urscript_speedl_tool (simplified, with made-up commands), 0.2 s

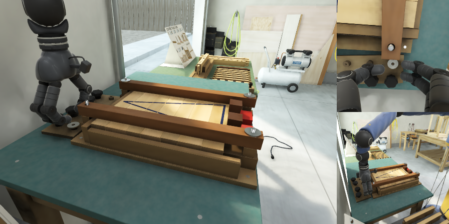R -262 260 465, 0 100 -1, -31 -2 -95, 36, tips 0 -30 159, 15 28 160, -15 29 160. Base. Camera 310, 0 46 89, 100 -1 0

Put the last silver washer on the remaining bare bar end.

speedl(in_tool([-0.001, -0.001, 0.043, 0.00, 0.00, 0.00]), a=5)
rq_move(194)
set_thumb([0.000, 0.000, 0.000])
set_index([0.000, 0.000, 0.000])
set_middle([0.000, 0.000, 0.000])
set_base([0.000, 0.000, 0.00])
